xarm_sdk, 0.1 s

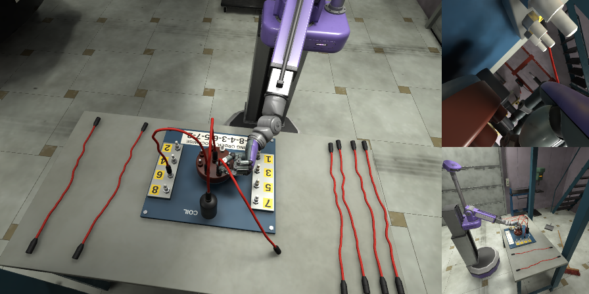R 705 -213 118, 41 -91 5, 91 40 -14, 7, tips 15 28 124, 23 52 120, 6 48 123, -8 29 64, -17 31 56. Base. Camera 1115 -183 823, -57 -5 -82, -12 99 2
arm.set_servo_cartesian([705.4, -212.9, 118.2, -72.0, 81.6, -138.2])
arm.set_gripper_position(64)
arm.move_thumb(15.2, 28.0, 124.5)
arm.move_index(22.7, 52.1, 120.3)
arm.move_middle(6.2, 47.8, 122.5)
arm.move_ring(-7.7, 29.0, 64.1)
arm.move_little(-16.7, 31.0, 56.1)
base.move(0.0, 0.0, 0.0)

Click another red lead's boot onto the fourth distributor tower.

arm.set_servo_cartesian([704.9, -213.6, 115.3, -73.3, 81.7, -139.1])
arm.set_gripper_position(0)
arm.move_thumb(28.4, 93.5, 69.6)
arm.move_index(15.5, 23.6, 103.2)
arm.move_middle(1.0, 17.6, 98.4)
arm.move_ring(-8.0, 29.3, 63.0)
arm.move_little(-16.6, 31.1, 57.0)
base.move(0.1, -0.1, 0.0)
